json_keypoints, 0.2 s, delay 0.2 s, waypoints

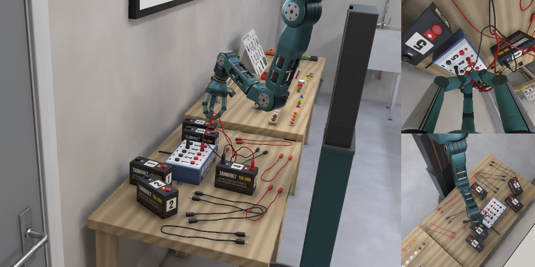R 394 -117 200, 3 46 -89, -40 82 41, 4, tips 0 -2 149, 12 7 151, -12 7 151. Base. Camera -56 1632 888, 25 -89 -39, -95 -30 6
{"arm": {"points": [390.9, -172.9, 306.7, 399.2, -126.9, 195.6, 389.6, -107.7, 205.3], "thumb": [0.0, -2.2, 148.5], "index": [12.3, 7.1, 151.3], "middle": [-12.0, 6.9, 151.1]}, "base": [0.0, 0.0, 0.000]}

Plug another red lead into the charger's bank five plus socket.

{"arm": {"points": [461.1, -164.2, 217.9, 417.4, -101.4, 124.9, 406.1, -92.2, 138.6], "thumb": [0.0, 1.4, 146.2], "index": [-3.6, -0.8, 142.2], "middle": [2.8, -1.0, 142.3]}}
